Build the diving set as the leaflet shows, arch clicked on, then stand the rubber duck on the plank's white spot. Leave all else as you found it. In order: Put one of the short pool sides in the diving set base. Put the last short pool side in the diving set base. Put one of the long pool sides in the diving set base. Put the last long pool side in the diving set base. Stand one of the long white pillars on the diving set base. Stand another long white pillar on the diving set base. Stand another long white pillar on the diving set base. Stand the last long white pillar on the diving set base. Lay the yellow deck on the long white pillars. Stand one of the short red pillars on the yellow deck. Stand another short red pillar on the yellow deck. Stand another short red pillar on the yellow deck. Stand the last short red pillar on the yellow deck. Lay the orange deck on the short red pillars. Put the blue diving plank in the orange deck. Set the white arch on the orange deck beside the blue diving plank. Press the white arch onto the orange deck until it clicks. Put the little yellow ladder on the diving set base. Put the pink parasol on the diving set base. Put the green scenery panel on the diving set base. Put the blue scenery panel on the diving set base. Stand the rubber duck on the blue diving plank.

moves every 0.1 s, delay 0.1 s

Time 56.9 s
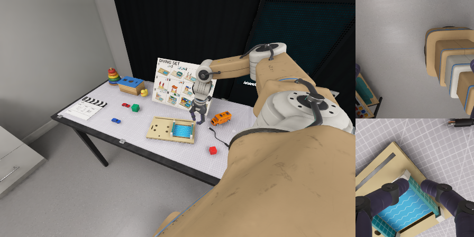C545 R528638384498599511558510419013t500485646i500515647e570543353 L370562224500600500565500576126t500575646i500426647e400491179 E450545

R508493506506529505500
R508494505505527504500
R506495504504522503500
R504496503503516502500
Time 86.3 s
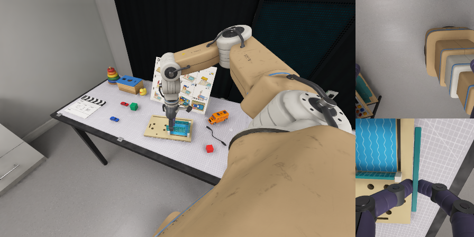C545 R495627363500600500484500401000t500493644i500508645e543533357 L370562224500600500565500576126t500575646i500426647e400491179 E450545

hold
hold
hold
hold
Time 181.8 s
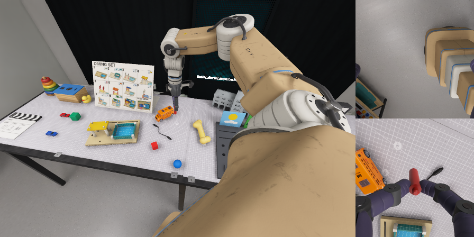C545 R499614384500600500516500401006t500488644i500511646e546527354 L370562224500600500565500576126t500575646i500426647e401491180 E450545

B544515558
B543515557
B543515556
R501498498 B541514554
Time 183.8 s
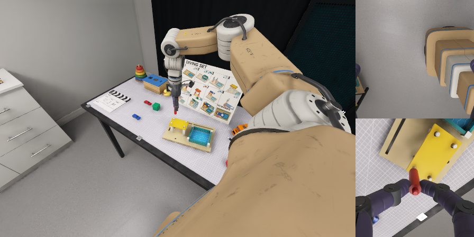C545 R499614384500600500516500401006t500488644i500511646e542527356 L370562224500600500565500576126t500575646i500426647e400491179 E450545

R492513499496499499500
R494514499496499499500
R498510498
R501507498
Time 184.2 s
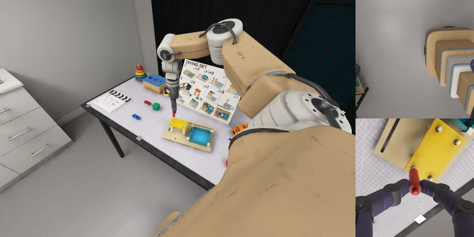C545 R497619385501600495517495402006t500488644i500511646e536530356 L370562224500600500565500576126t500575646i500426647e401491179 E450545

R501505498
hold
hold
hold
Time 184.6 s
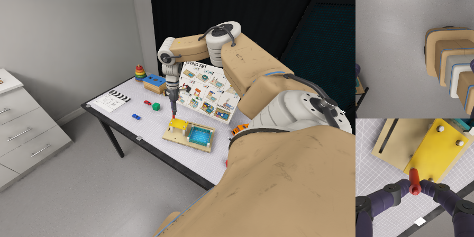C545 R496621384501600495517495402006t500488644i500511646e536531356 L370562224500600500565500576126t500575646i500426647e400491179 E450545

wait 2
R501499499
R501501499501500499500
R501502499
R501502499
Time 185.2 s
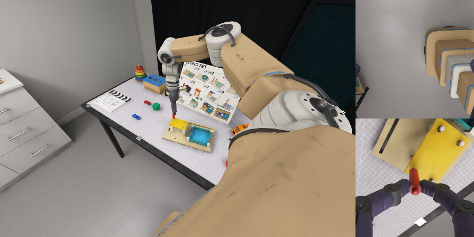C545 R496621385501600496517496402006t500488645i500511646e535532356 L370562224500600500565500576126t500575646i500426647e400491179 E450545

R501503498
R501504498
R500504498
R500503499
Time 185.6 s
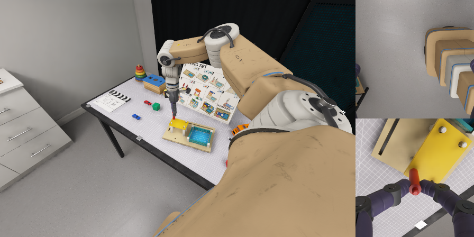C545 R497623384502600496517496402006t500488644i500511646e535533356 L370562224500600500565500576126t500575646i500426647e400491179 E450545

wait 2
Rt500522488i500464476
Rt500508497i500486494
Rt500499500i500501500
Rt500497500i500503500
Rt500496500i500504500
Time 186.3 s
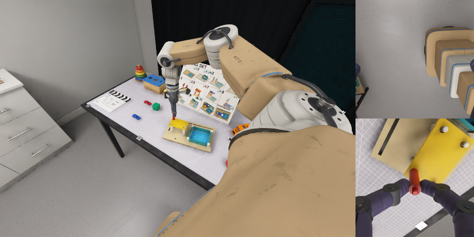C545 R496624385501600496517496401009t500487645i500513646e535533356 L370562224500600500565500576126t500575646i500426647e400491179 E450545

hold
Ri500503500
Rt500499500
R501496498t500498501i500502501
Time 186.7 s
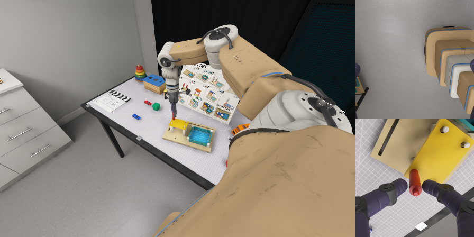C545 R497625385502600496517496402017t500483645i500517646e535533356 L370562224500600500565500576126t500575646i500426647e400491179 E450545

R501486498t500498501i500502500
R502474497t500498501
R507467490501499500500i500501500
R514468480501497500500e524476498
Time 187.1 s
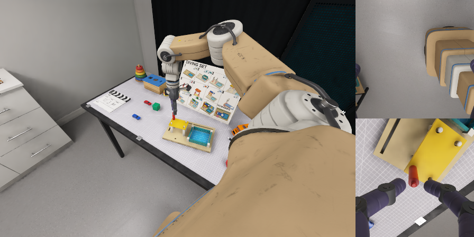C545 R497619384501600496517496401021t500481646i500518646e536531356 L370562224500600500565500576126t500575646i500426647e400491179 E450545

R523484470501496500500
R529505463501495500500
R529522463501496500500
R526528465500496501500
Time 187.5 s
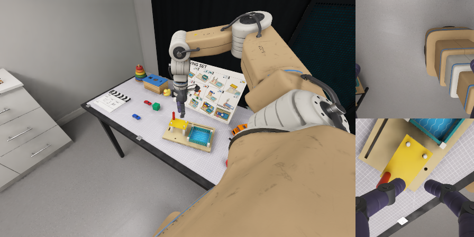C545 R506614372501600499523499403022t500481646i500519647e551526356 L370561224500600500565500576126t500575646i500426647e400490179 E450545

R523529468500496501500
R520524474500497500500
R516518480500497500500
R510511486
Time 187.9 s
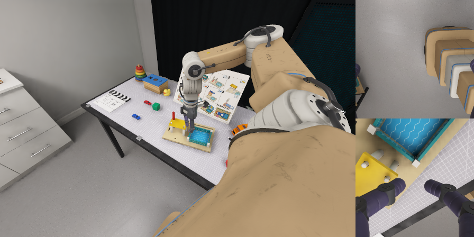C545 R516626359501600500528500404022t500481646i500519647e562533355 L370561224500600500565500576126t500575646i500426647e400491179 E450545

R505505492
hold
hold
hold
hold
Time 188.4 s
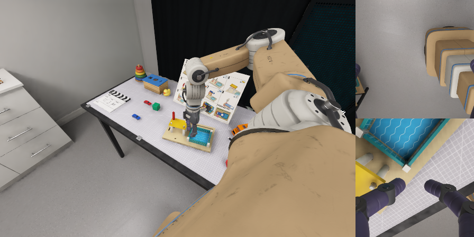C545 R517629357500600500529500404022t500481646i500519647e564534354 L370561224500600500565500576126t500575646i500426647e400491179 E450545

hold
R500498500
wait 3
B498500497
B493498489
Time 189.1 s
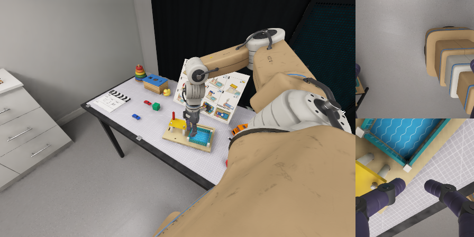C545 R517629357500600500529500404022t500481646i500519647e564534354 L370561224500600500565500576126t500575646i500426647e400490179 E450545

R501498498 B486495478
B478493465
B470491453
B463490444
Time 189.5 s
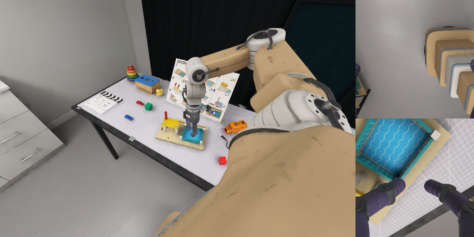C545 R518628357500600500529500404022t500481646i500519647e566534354 L371562224500600500565500576126t500575646i500426647e401490178 E450545

B458489435
B455488429
B451487424
B449487423
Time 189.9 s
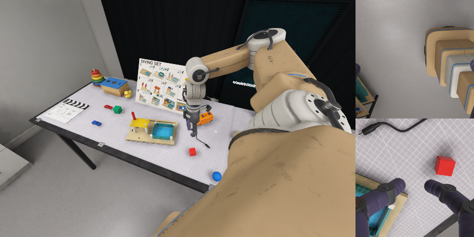C545 R518628357500600500529500404022t500481646i500519647e565534354 L370561224500600500565500576126t500575646i500426647e401490178 E450545

B448487421
B449487421
B452487426
B457488433
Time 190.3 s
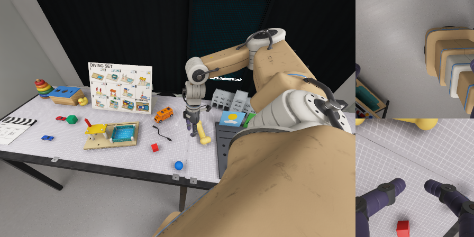C545 R517629357500600500529500404022t500481646i500519647e564534354 L370561224500600500565500576126t500575646i500426647e400490179 E450545

B461489440
B467491449
B473492458
B481494471
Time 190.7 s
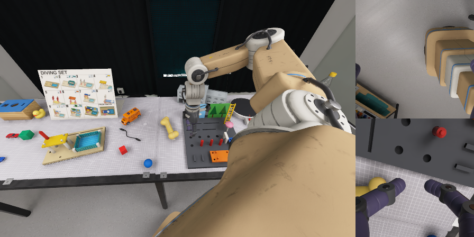C545 R517629357500600500529500404022t500481646i500519647e563534354 L370561224500600500565500576126t500575646i500426647e400491179 E450545

B490497484
hold
hold
hold
